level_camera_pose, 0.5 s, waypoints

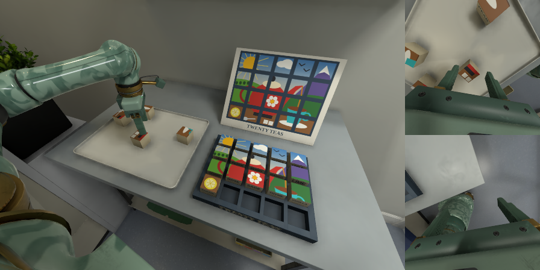R 366 370 -31, 0 100 0, 87 0 -50, 110. L -203 352 404, 1 100 -1, 20 -1 -98, 62. Base. Head 30 45. Camera 449, 0 71 71, 100 0 0
R592592242500600500587500450110 L449588351501600499520499402062 B500500500 E500500

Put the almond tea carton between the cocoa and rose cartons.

R592593242500600500587500450110 L415592380500600499459499409062
